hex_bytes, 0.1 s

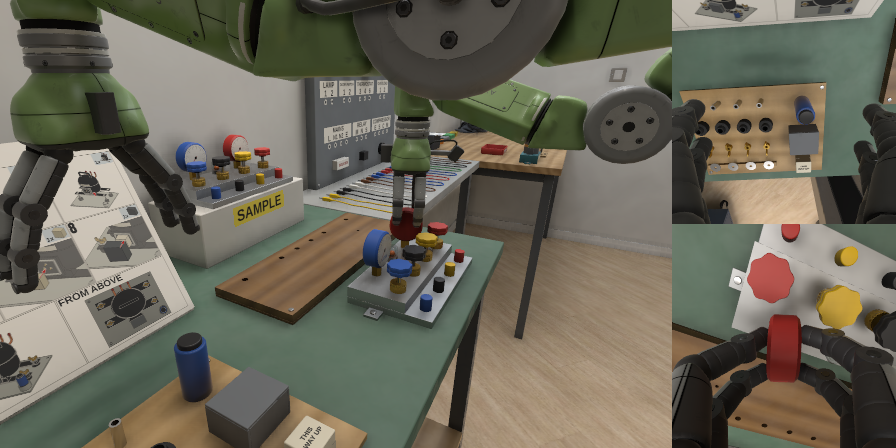R 133 246 694, 0 100 0, -14 0 -99, 20, tips 18 -17 145, 18 19 146, -18 16 145, -18 -20 146. L -215 144 339, 0 100 0, 59 0 81, 126, tips 18 74 147, 18 -74 147, -18 -74 147, -18 74 147. Base. Camera 323, 0 35 94, 100 0 0

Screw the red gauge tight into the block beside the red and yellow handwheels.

8008008007F8809AB1F4D800800800800800800800800800800800800800800800800800800000800800800800800800800800800800800800800800800
